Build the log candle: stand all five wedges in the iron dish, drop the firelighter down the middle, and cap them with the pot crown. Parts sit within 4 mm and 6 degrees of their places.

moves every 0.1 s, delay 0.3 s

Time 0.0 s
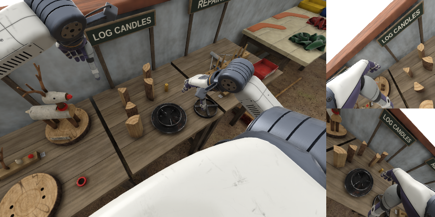C555 R530617345500600500445500583096t515488623i521606624m504606625r487607622l472604602e604607283 L440578346500600500556500417096t515512623i521394624m504394625r487393622l472396602e395547269 E466555

hold
R500497500 L500497500
R500491500e500491500 L500491500e500491500
R500482500e500482500 L500482500e500482500
R500474500e500475501 L500474500e500475500
R500472499e500475503 L500472499e500474500
R500473500e500476502 L500474500e500475500
R500476500e500476501 L500476500e500476500
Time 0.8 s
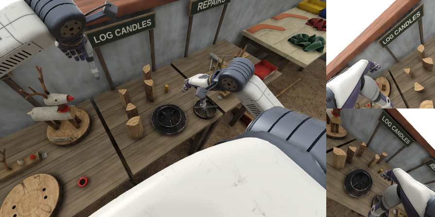C555 R530617345500600500445500583096t515488623i521606624m504606625r487607622l472604602e604608283 L440578346500600500556500417096t515512623i521394624m504394625r487393622l472396602e395548269 E466555

R500478501e500477499 L500478501e500477500
R500483500e500478495 L500483500e499480500
L500491500
hold
hold
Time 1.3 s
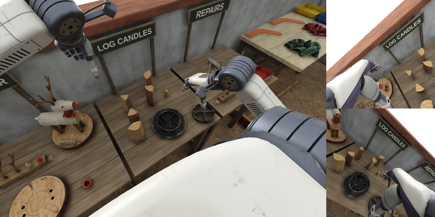C555 R530616345500600500445500583096t515488623i521606624m504606625r487607622l472604602e604608284 L440577346500600500556500417096t515512623i521394624m504394625r487393622l472396602e395547269 E466555

hold
hold
hold
B500498499
B500492498
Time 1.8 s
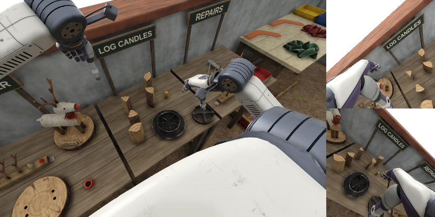C555 R530617344500600500445500583096t515488623i521606624m504606625r487607622l472604602e604607283 L440578346500600500556500417096t515512623i521394624m504394625r487393622l472396602e395547269 E466555

B500483496
B500473493
B501464490
B501456488
B501449486
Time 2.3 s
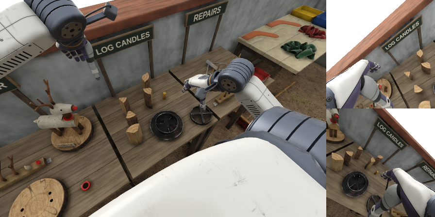C555 R531617345500600500445500583096t515488623i521606624m504606625r487607622l472604602e604607283 L441578346501600500556500417096t515512623i521394624m504394625r487393622l472396602e395547269 E466555

B503443485
B504439483
B504435482
B505432482
B506431481
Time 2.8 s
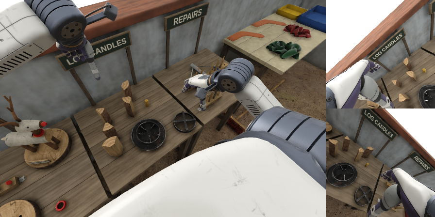C555 R530617345500600500445500583096t515488623i521606624m504606625r487607622l472604602e601607282 L440578346500600500556500417096t515512623i521394624m504394625r487393622l472396602e392547267 E466555

B507430481
B508431481
B509433482
B510437482
B510442484
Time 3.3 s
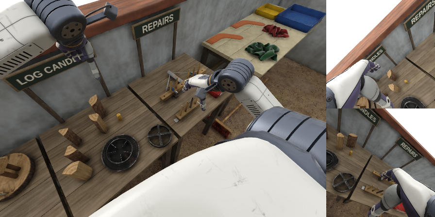C555 R530617345500600500445500583096t515488623i521606624m504606625r487607622l472604602e601607281 L440578346500600500556500417096t515512623i521394624m504394625r487393622l472396602e392547266 E466555

B509447485
B508454487
B507462489
B507470492
B505478494
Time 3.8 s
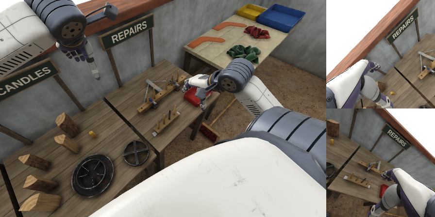C555 R530617344500600500445500583096t515488623i521606624m504606625r487607622l472604602e602607281 L440578346500600500556500417096t515512623i521394624m504394625r487393622l472396602e393547266 E466555

B502487496
hold
hold
hold
hold
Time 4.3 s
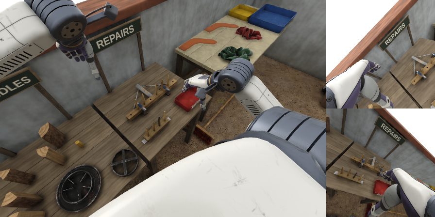C555 R530618344500600500445500583096t515488623i521606624m504606625r487607622l472604602e603607282 L440578346500600500556500417096t515512623i521394624m504394625r487393622l472396602e394547268 E466555

hold
hold
hold
hold
hold
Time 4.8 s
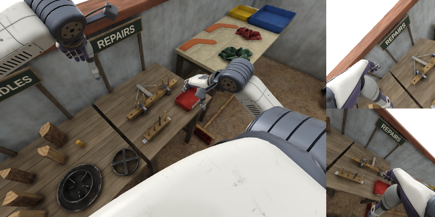C555 R530617345500600500445500583096t515488623i521606624m504606625r487607622l472604602e604607283 L440578346500600500556500417096t515512623i521394624m504394625r487393622l472396602e395547269 E466555

hold
hold
E503500
E520500
E548500
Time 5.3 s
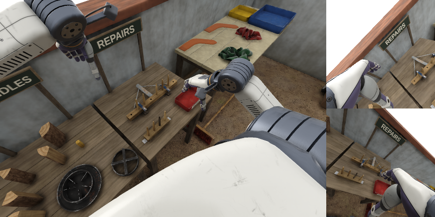C555 R530617345500600500445500583096t515488623i521606624m504606625r487607622l472604602e604607283 L440578346500600500556500417096t515512623i521394624m504394625r487393622l472396602e395547269 E466555

E582500
E612499
E635499
E647499
E648499
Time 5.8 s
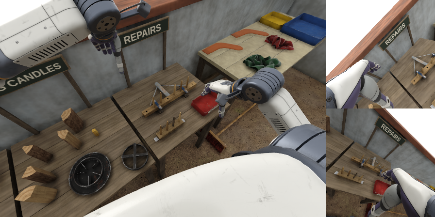C555 R554617335500600500464500593096t515488623i521606624m504606625r487607622l472604602e613607259 L467578357500600500537500407096t515512623i521394624m504394625r487393622l472396602e406547291 E479555

E636499
E614500
E582500
hold
hold
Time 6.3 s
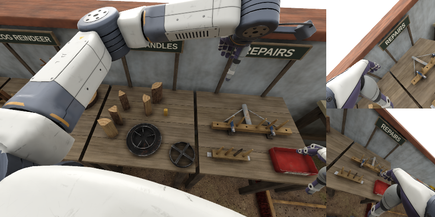C555 R610617270500600500538500592096t515488623i521606624m504606625r487607622l472604602e601607174 L561578345500600500463500407096t515512623i521394624m504394625r487393622l472396602e472547339 E522555

hold
hold
hold
hold
hold
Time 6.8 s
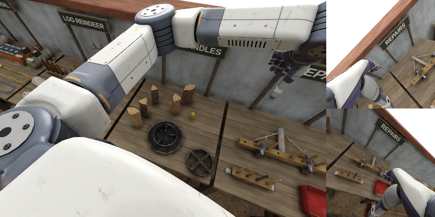C555 R616617245500600500557500582096t515488623i521606624m504606625r487607622l472604602e586607153 L585578329500600500444500417096t515512623i521394624m504394625r487393622l472396602e496547343 E535555

hold
Li499500500m500510500r500504501
Li497500500m500534493r500524499l501512505
Li495500500m501554471r501558481l504543504
Li495500500m502548457r502558455l507562480
Lm502525463r502536451l505548456
Lm501507481r501510469l502520458
Lm500502493r501501490l501502479
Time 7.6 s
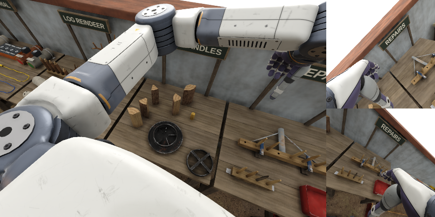C555 R616617245500600500557500582096t515488623i521606624m504606625r487607622l472604602e586607153 L585578329500600500444500417079t515512623i517395624m505442606r488440612l474427609e496547343 E535555

Lm500500495r501500498
Lr500500498l501500498
L493504502500505500500t500490502i500516502r500499496l500499497
L478513506500514500500t500488502i500518502
L461523510500524500500t500486501i500514501
